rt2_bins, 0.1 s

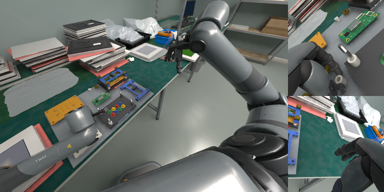R 504 -291 264, 0 0 -100, 100 0 0, 96, tips 17 -13 122, 29 106 123, 6 107 125, -18 107 121. L 458 182 30, 5 3 -100, -90 -43 -6, 6, tips 17 -29 123, 25 -60 125, 6 -44 75, -13 -40 67. Base. Camera 125 -23 526, 63 -19 -75, -29 -96 0

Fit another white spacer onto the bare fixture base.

0 128 128 128 128 128 128 0 128 128 128 128 128 128 128 128 128 128 128 128 128 128 128 128 128 128 246 128 128 128 128 129 127 128 128 128 128 128 128 128 128 128
